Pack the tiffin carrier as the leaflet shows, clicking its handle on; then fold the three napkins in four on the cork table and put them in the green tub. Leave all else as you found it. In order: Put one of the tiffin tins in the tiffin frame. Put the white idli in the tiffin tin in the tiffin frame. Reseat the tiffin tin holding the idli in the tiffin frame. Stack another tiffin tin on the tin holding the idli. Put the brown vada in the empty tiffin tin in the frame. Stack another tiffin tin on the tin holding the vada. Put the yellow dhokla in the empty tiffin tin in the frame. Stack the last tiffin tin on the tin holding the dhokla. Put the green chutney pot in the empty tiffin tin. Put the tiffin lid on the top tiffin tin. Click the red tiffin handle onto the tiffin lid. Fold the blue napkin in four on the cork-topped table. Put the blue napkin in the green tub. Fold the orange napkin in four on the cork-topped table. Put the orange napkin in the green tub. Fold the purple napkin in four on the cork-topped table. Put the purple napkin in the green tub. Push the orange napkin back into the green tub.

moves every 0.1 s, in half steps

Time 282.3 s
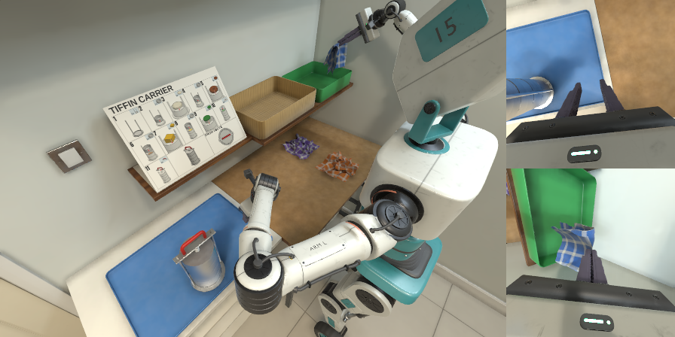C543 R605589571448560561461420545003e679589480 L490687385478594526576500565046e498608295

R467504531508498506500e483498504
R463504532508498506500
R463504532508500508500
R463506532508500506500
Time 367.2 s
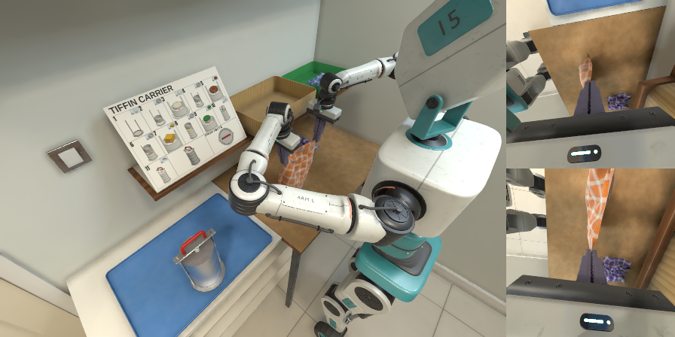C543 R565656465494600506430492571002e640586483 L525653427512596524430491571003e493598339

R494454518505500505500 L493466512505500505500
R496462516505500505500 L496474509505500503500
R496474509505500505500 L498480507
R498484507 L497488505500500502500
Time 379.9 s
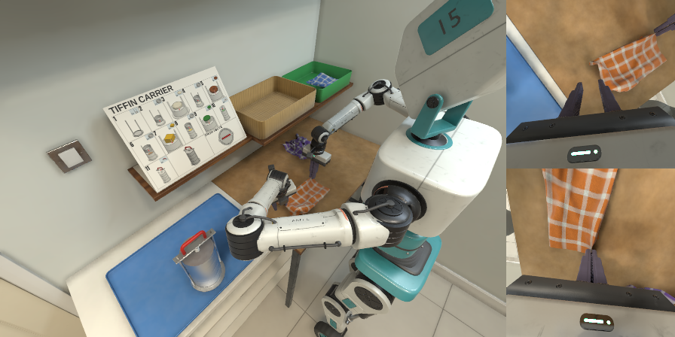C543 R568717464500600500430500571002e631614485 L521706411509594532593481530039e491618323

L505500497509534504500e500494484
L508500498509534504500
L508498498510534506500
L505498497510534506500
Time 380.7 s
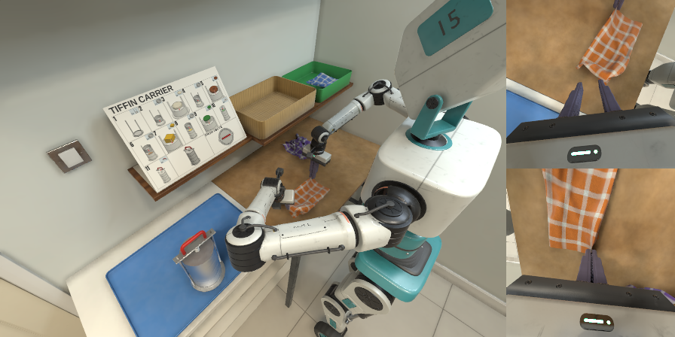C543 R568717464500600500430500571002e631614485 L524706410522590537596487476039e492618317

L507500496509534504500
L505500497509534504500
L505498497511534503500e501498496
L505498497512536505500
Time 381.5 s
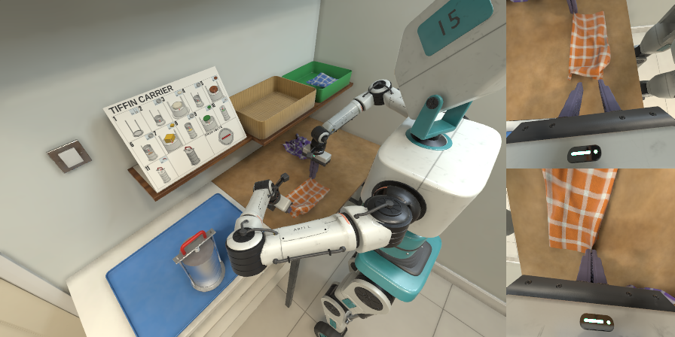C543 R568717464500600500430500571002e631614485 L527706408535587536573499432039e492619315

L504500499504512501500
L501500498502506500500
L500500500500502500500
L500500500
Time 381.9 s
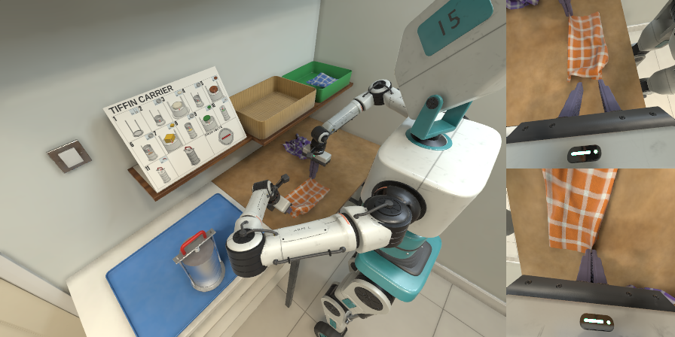C543 R568717464500600500430500571002e631614485 L527705408536586535570500429039e492619315

hold
R500502500
R500512500
R500522500500500500538
R500520500
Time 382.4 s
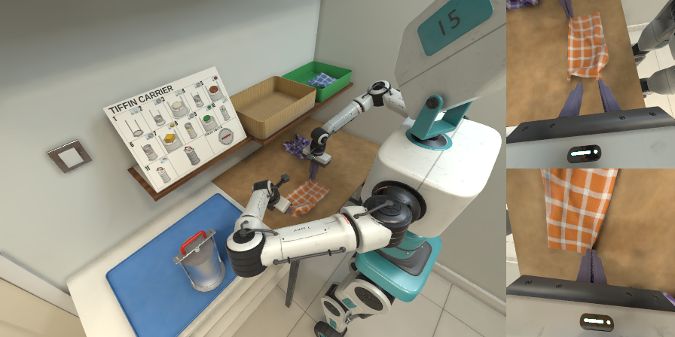C543 R568720464500600500430500571002e630616485 L527705408536586535570500429039e492619315

R500514500500500500540
R500506500500500500540
R502504500500500500540
R500500500500500500531
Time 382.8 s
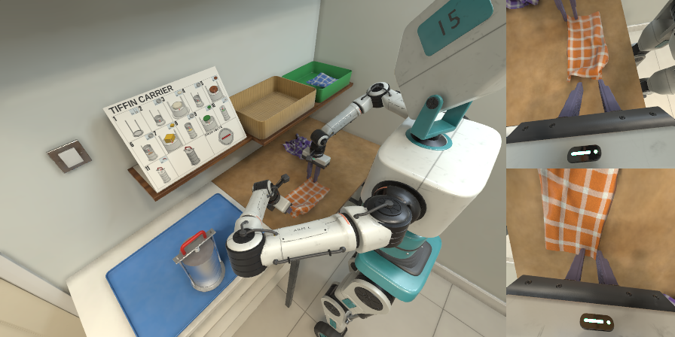C543 R568722464500600500430500571038e630617485 L527705408536586535570500429039e492619315

hold
hold
hold
hold
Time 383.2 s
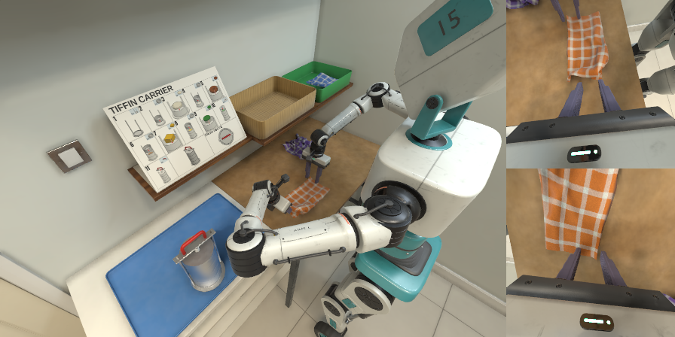C543 R568721464500600500430500571048e630617485 L527705408536586535570500429039e492619315

hold
hold
R500492500500496500500 L500500498
R500482500500492500500 L497498495499500502500
R500468500500488500500 L495498489
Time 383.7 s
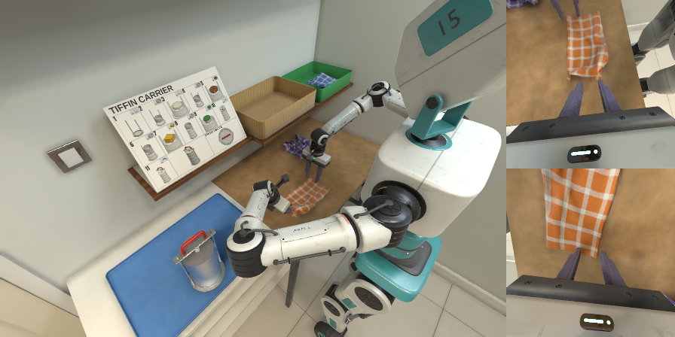C543 R568719464500600500428500569048e631616485 L527705407535587535570500429039e492619314

R500460498500482500500 L493498487
R495456495500476500500 L492496484498500500500
R489460488500472500500 L489494480497500503500
R478474477500470500500e473482490 L488494478497500503500
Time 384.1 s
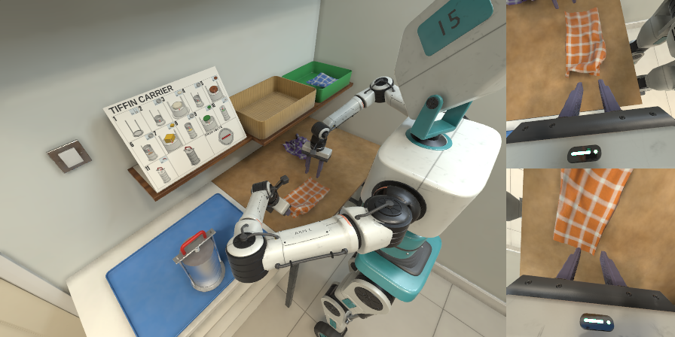C543 R567710463500600500417499555048e631611485 L525704404534588534570500429039e493618311

R468490469500468500500 L488496478497500503500
R463496468500468500500 L486496479497500503500
R465496467500468498500 L486494479497500503500
R465496467500468500500 L488494478497500503500
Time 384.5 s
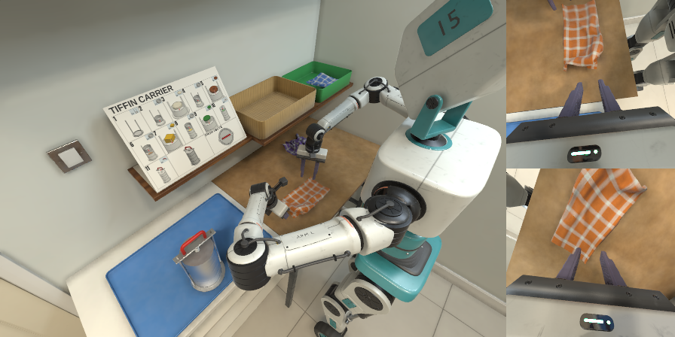C543 R559708456500600500406500533048e623610482 L522703399532589532571500429039e494617307

R465496467500468500500 L488494478497500503500
R465496467500468500500 L488494478497500503500
R465496467500468500500 L488494478497500503500
R465496467500468500500 L488494478497500503500
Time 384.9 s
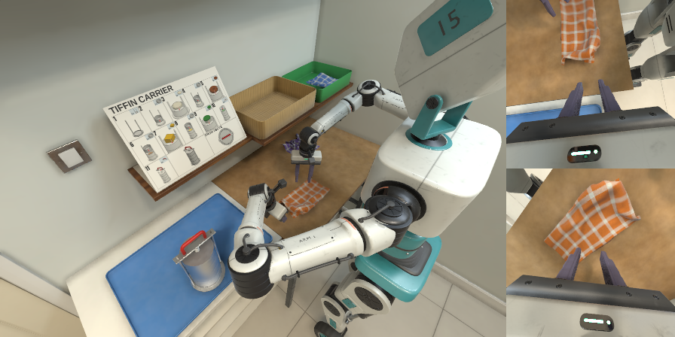C543 R551708448500600500400500508048e614611477 L519702394530591529571500429039e495616303

R465496467500468500500 L486494479497502503500
R465496467500470500500 L486496479497502503500
R465496467498470500500 L488496478497500503500
R465496466499468502500 L490494478497500503500
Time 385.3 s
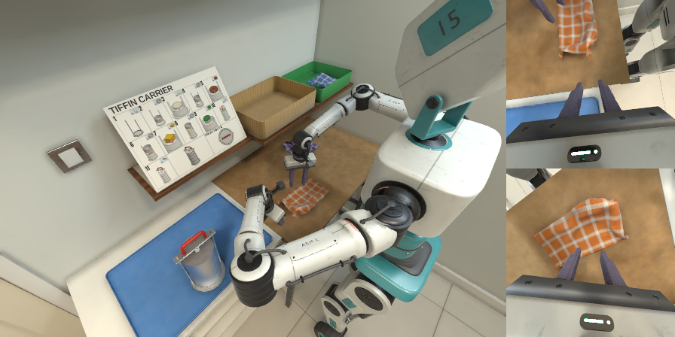C543 R544707441501600500401501484048e606613472 L516701389528592527570500429039e496615299

R465496467500468502500 L488494476497500503500
R464502470500468500500 L486494479497500503500
R463510474500468500500 L486494479497500503500
R463516476500468500500 L488494478497500503500
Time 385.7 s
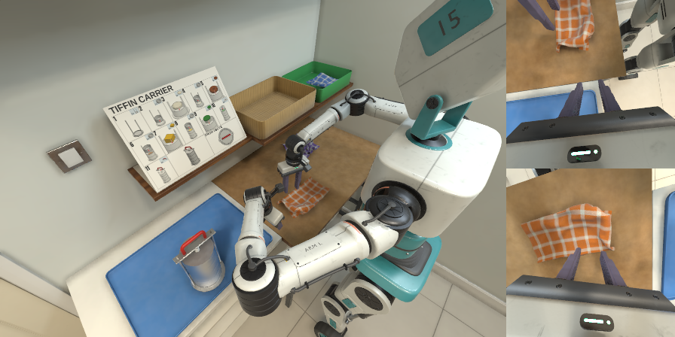C543 R535707434500600500408500460048e599615465 L514699384526593525570500429039e498614295

R462518479500468502500 L488494478497500503500
R462518479500468502500 L488494478497500503500
R464520478500470502500 L488496478497500503500
R471530483500476500500 L488496478497500503500
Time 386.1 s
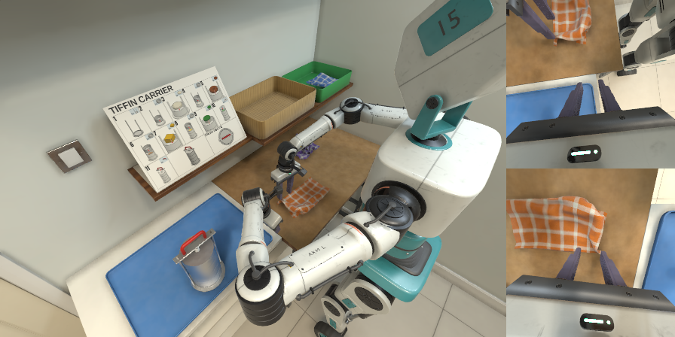C543 R527711429500600500421500439048e593620457 L511698379524595523570500429039e499614291

R479540489500482500500 L491496482499500502500
R488546495500490502500 L494496483499500502500
R496546499 L497498486
R500534500 L498500492
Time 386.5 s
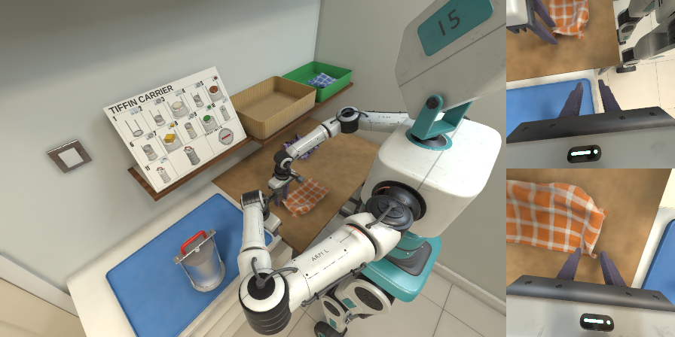C543 R524721428500600500427500432048e590626452 L509697375522595522570500429039e501614288

R500522500 L499500494
hold
R500508500
hold
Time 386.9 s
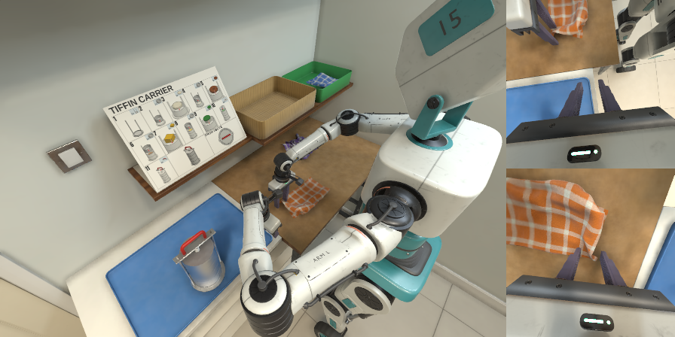C543 R524723428500600500426500432048e590628451 L509697374522595522570500429039e502614287

hold
R500508502498500500494
hold
hold
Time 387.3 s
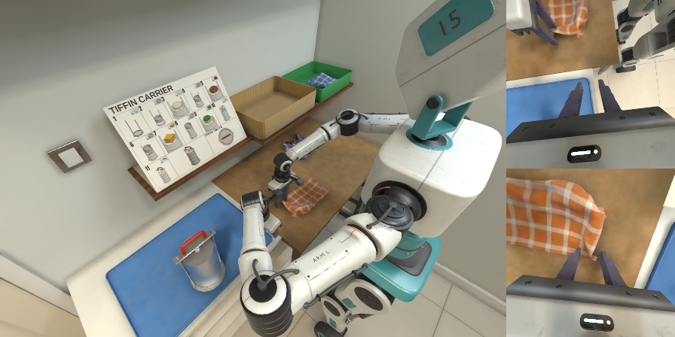C543 R524723428500600500427500432047e590628451 L509697374522595522570500429039e502614287

hold
hold
hold
R500508500499500502494
R502508501
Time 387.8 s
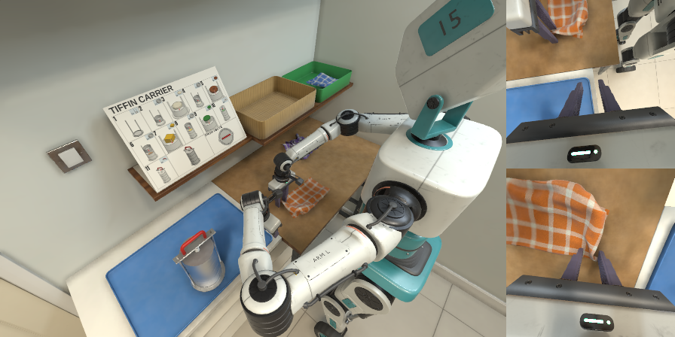C543 R524723428500600501426501432037e590627451 L509697374522595522570500429039e501614288

R503508503498500500495
R505508505
R505508505498500500495
R506508507
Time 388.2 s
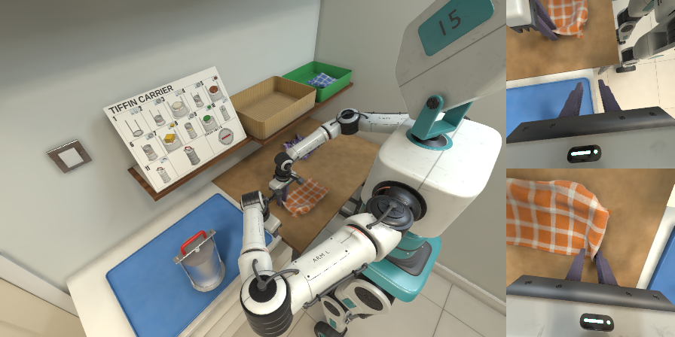C543 R525723429500600500426500432027e590627452 L509697374522595522570500429039e501614287

R505508505500500500495
R508508506
R506508507498500500495
R508508508
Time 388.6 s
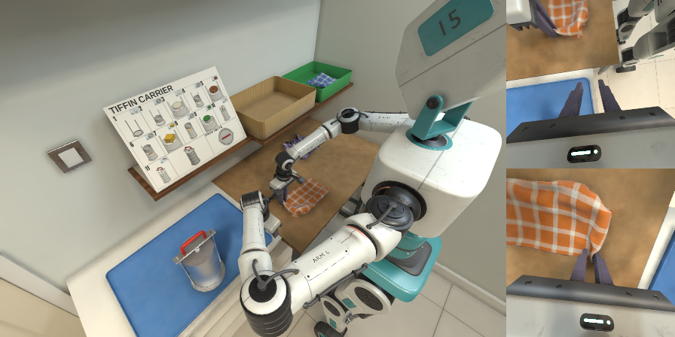C543 R526723430500600500427500432017e591627454 L509697374522595522570500429039e501614287

R508508506500500500495
R508510508
R508510508500502500496
R511508510
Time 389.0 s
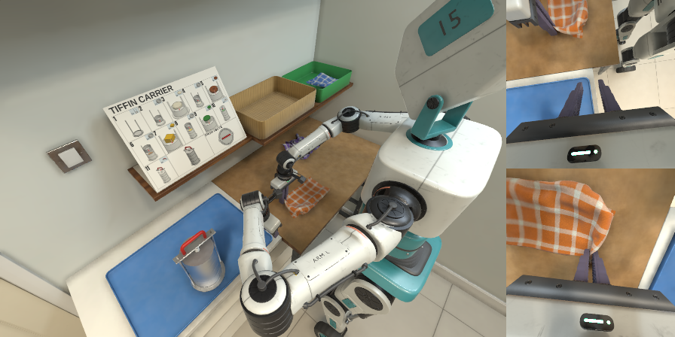C543 R527723430499600500426500432009e592627455 L509697374522595522570500429039e501614287

R511510510500500498497
hold
R505510505500500498497
hold
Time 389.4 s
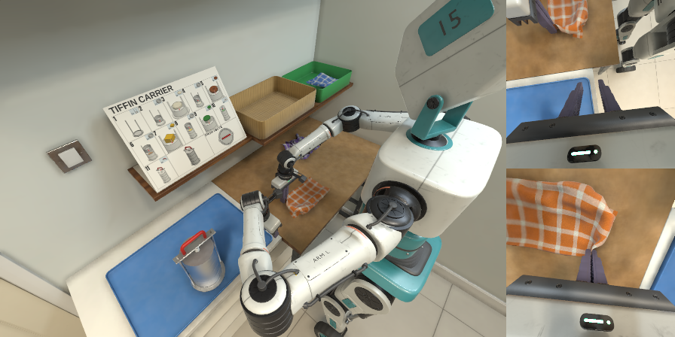C543 R528723431499600500427499432002e593627456 L509697374522595522570500429039e502614287

hold
R503510503502500500504
hold
hold
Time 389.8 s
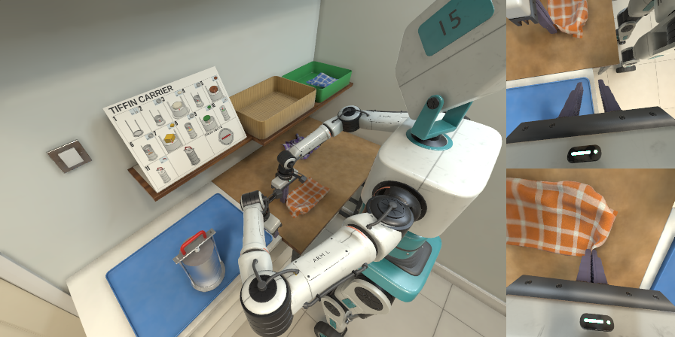C543 R527723431499600500427500432003e593627456 L509697374522595522570500429039e501614287

R505508503500502498500
hold
hold
R506498507500504500500
R508484508500510500500
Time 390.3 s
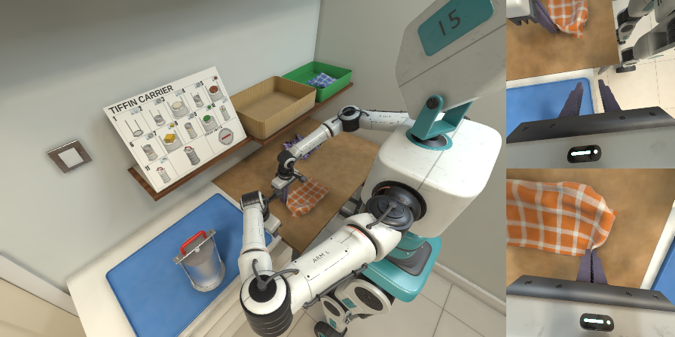C543 R528723432500600500426500433003e593626456 L509697374522595522570500429039e501614287

R508464508500516500500
R510452508500522498500
R513454509500524498500
R515462509500526500500e511464518
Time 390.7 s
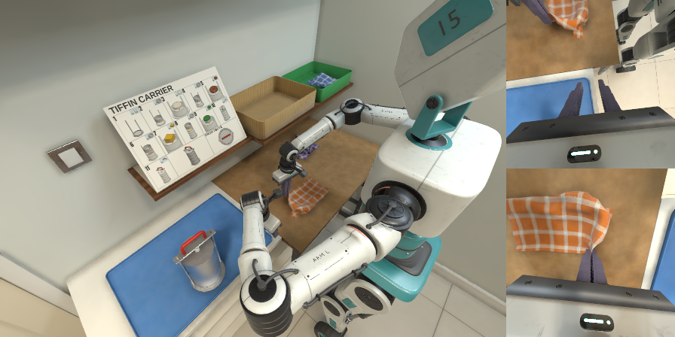C543 R530714433500600500416500445003e595620461 L509697374522595522570500429039e502614287

R515470511500526500500e513468517
R515476511500526500500e513484517
R515478511500526498500e515486517 Le500500498
R517476510500526498500
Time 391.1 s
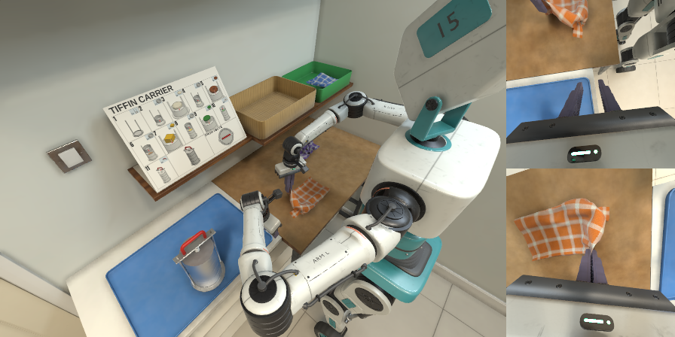C543 R534708436500600500407500463003e598615465 L509697374522595522570500429039e502614287

R515476511500526500500
R517482510500526500500
R515480511500524500500
R515478509500524500500
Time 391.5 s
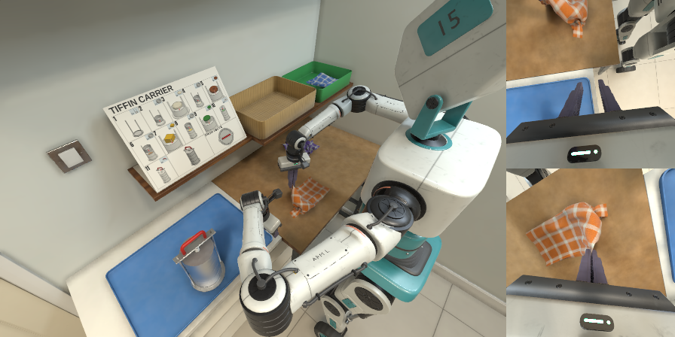C543 R537703438500600501402500482003e602611468 L509697374522595522570500429039e501613288

R517480510500526498500
R517482510500526498500
R519484510498526500500
R521488509500526500500
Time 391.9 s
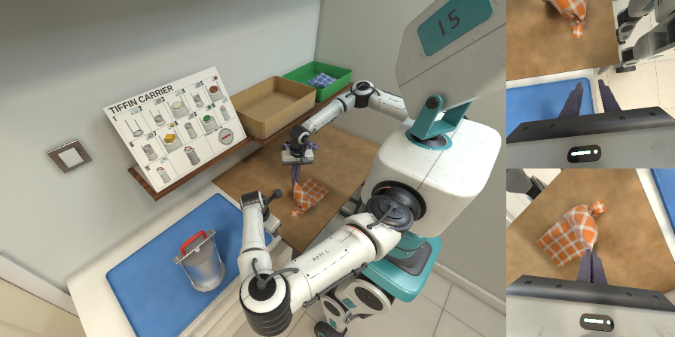C543 R541699440500600500400500503003e606608471 L509697374522595522570500429039e501613288

R521490509500526500500
R521492511500526500500
R521494511500526500500
R521494511500526498500
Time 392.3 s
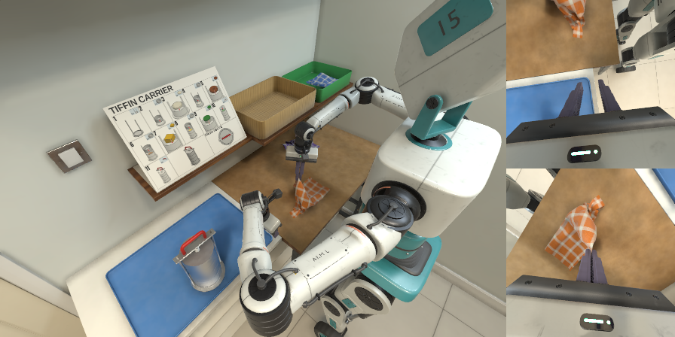C543 R546697443500600500403500523003e610606475 L509697374522595522570500429039e501613288

R521494509500526498500
R521494509500526500500
R521494511500524500500
R523494511500524500500
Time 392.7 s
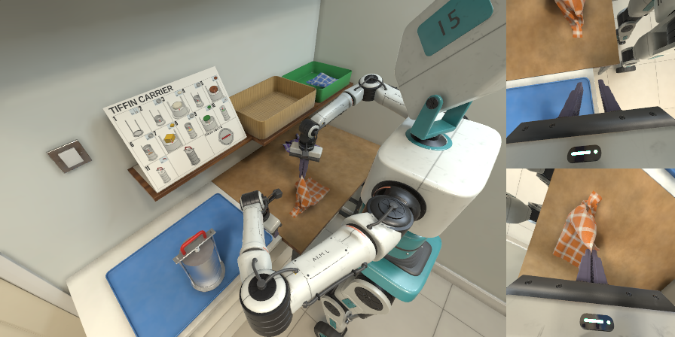C543 R551695445500600500409500541003e614604477 L509697374522595522570500429039e501613288

R523494509500526500500
R521494509500526500500e518484508
R519494510500524498500
R516494508500520498500
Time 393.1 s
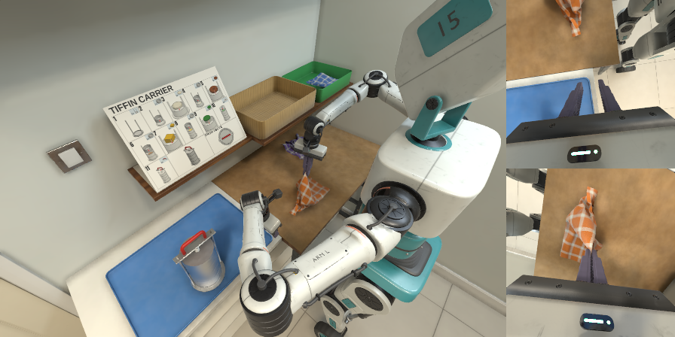C543 R555694447500600500419500558003e619602479 L509697374522595522570500429039e501613288

R514498507500514500500
R507498504500510500500
R502498501
R500500500
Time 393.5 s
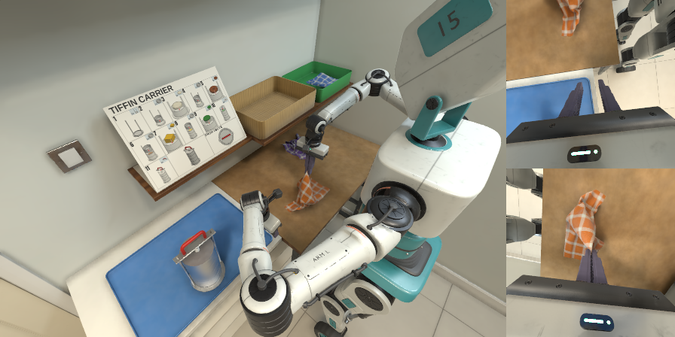C543 R557693448500600500424500565003e620601480 L509697374522595522570500429039e501613288

hold
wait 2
R500500500
L504502507
L509502518503500497500
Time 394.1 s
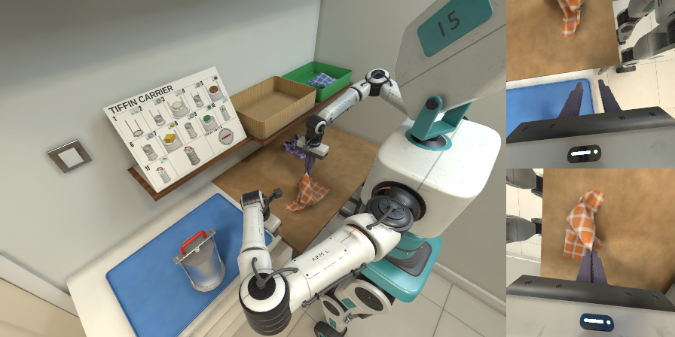C543 R557693448500600500424500565003e620601480 L510698376522595522570500429039e501613288

L517504535507500494500
L524508554508500492500
L529510567510500489500e475500549
L532510572512500489500
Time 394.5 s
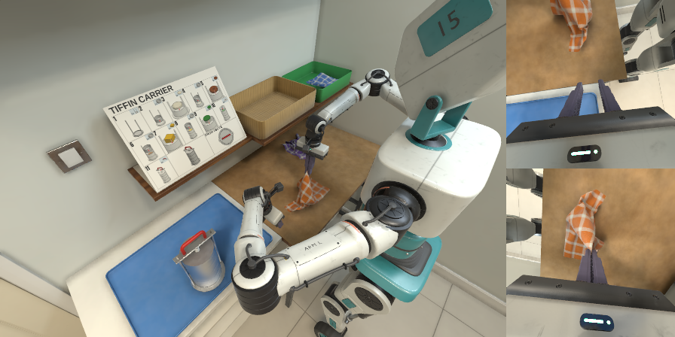C543 R557693448500600500424500565003e620601480 L516699388529592528570500429039e497614296

L533508574512500489500
L535510574512500489500
L534512572512498489500
L532516570512498489500
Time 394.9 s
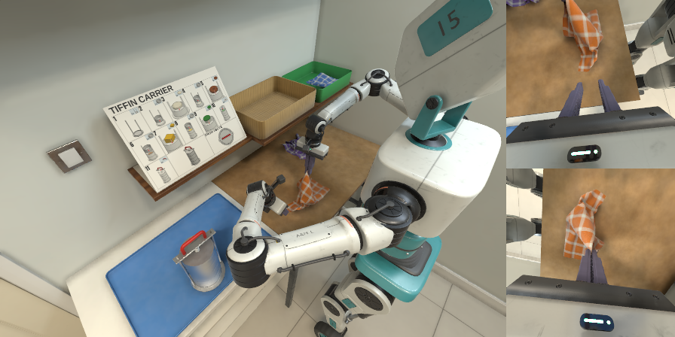C543 R557693448500600500424500565003e620601480 L523702404537586535570499429039e493617309

L531524566514500488500
L530534563514500490500
L529540559512500491500e498532550
L529544557512500489500
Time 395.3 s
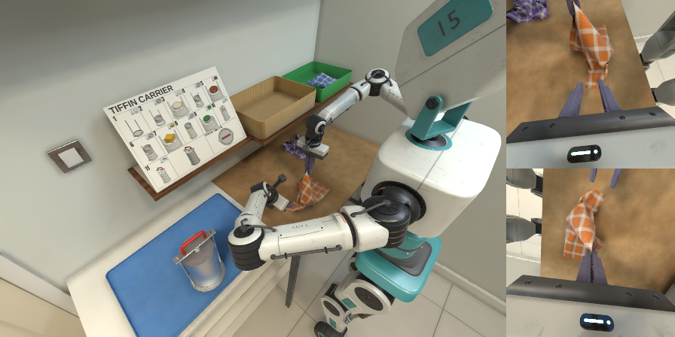C543 R557693448500600500424500565003e620601480 L530710418544579543570500428039e492624320

L524548546508500492500
L515552527
L508546515
L506534507
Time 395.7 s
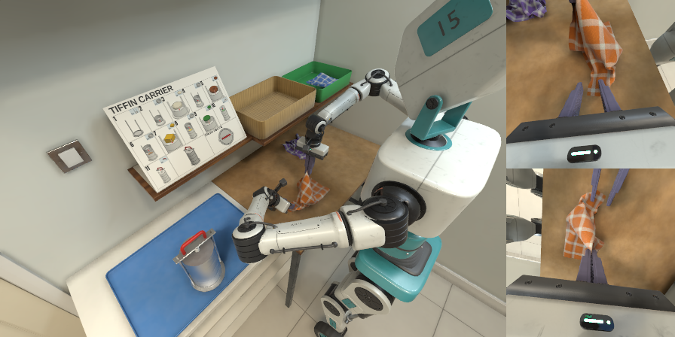C543 R557693448500600500424500565003e620601480 L534720424546577545570499428039e494632328

L503520503
L500508500
hold
hold
L500508498500498500495
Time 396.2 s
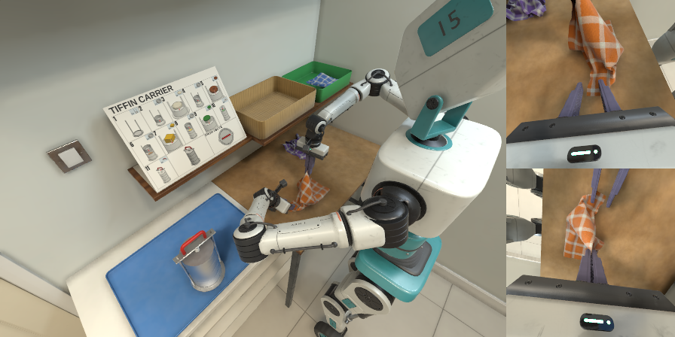C543 R557693448500600500424500565003e620601480 L534721424546576545570500429039e494634329

hold
L501508498500500502500
hold
L500508498499500502495
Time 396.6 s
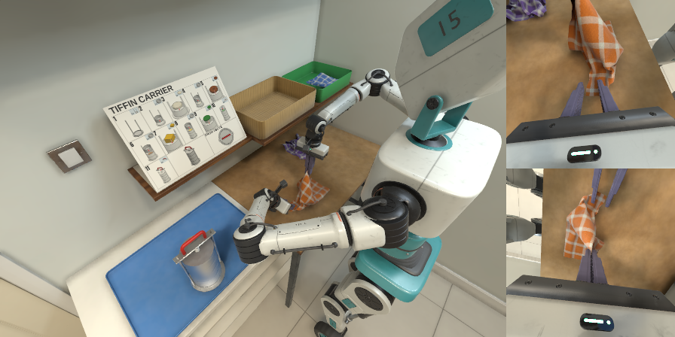C543 R557693448500600500424500565003e620601480 L534721424546576545570500429029e494634328

L501508496
L503508495500500502495
L504508493
L504508493500500500495
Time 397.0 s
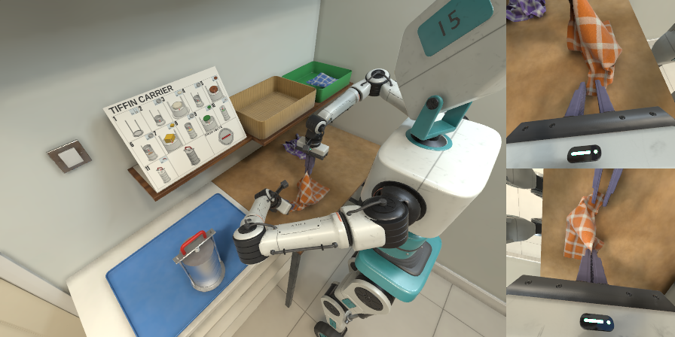C543 R557693448500600500424500565003e620601480 L535721423546576546570500429019e494634328

L506508490498500500500
L506508492498500500495
L508508490
L506508490498500500496
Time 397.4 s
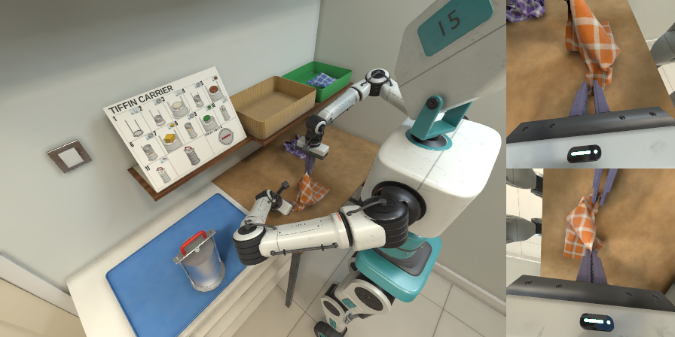C543 R557693448500600500424500565003e620601480 L536721423546576546570500429010e494633327

L509508487
L508508490498500500497
hold
L502508493498502500497
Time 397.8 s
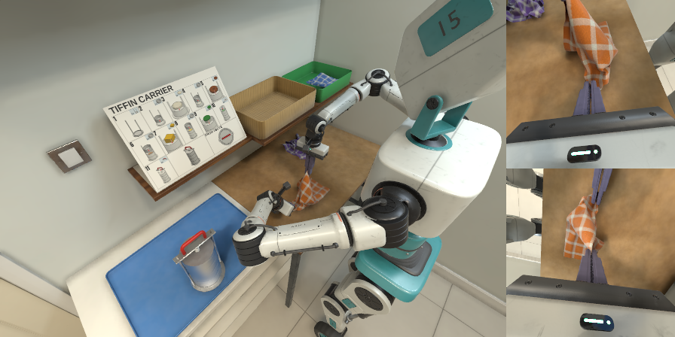C543 R557693448500600500424500565003e620601480 L537721422546576546571501429002e494633326

hold
hold
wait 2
L502508493498500500504
R502496501500502502500 L500500494
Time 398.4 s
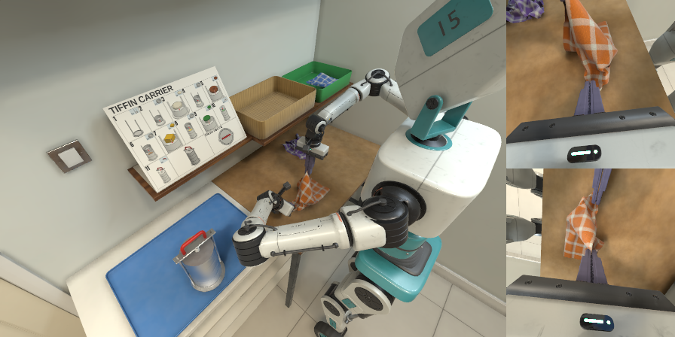C543 R557693448500600500424500565003e620601480 L537721422545576546570501429002e494633326

R505490505500504502500 L499488494
R511480510500506500500 L495464497
R518470514500510498500 L494440500
R520462516500510500500 L494428500e493460487
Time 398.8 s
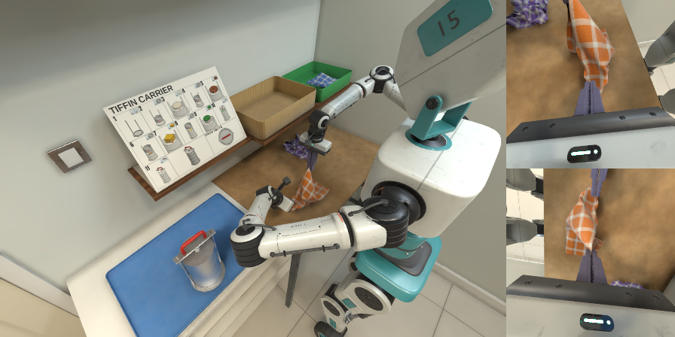C543 R560688450500600500428500569003e624599481 L536712421545577546570501429002e493629324

R518458516500506500500 L492424500e493456489
R516458516 L492422500
R516456516500502498500 L491422498
R516454516 L491422498
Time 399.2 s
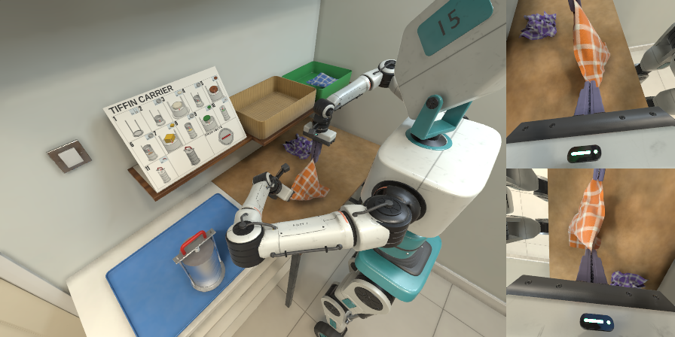C543 R564678454500600500429500571003e631594483 L534694421545577546570501429002e492620320

R516454515 L492422500
R514454513500502500500 L494422500
R513454511 L493422498
R509454510 L494420500
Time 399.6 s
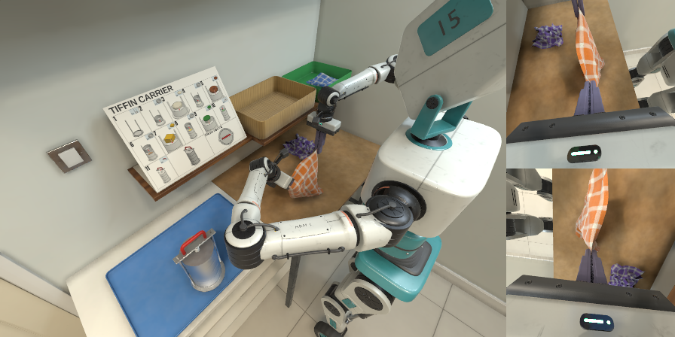C543 R567668457500600500430500571003e636590483 L532676421545577546570501429002e492614317

R506454509 L494422500
R506452509 L492422500e502470500
R506450507 L494422500e502466501
R503452505 L496426499
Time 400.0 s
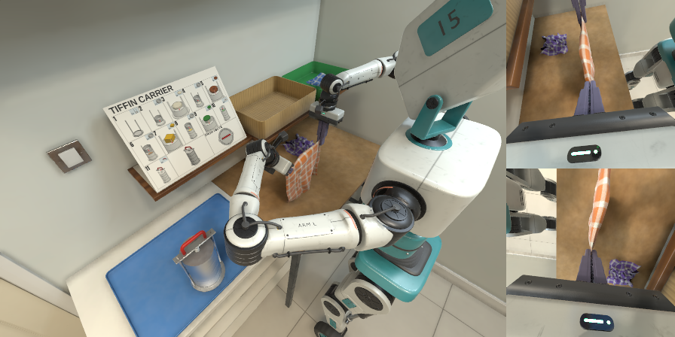C543 R569657458500600500430500571003e640586483 L530659421545577545570501429002e492607315

R503456505 L496432501
R503466503 L494446501
R501478504 L496464501
R500488502 L498480500
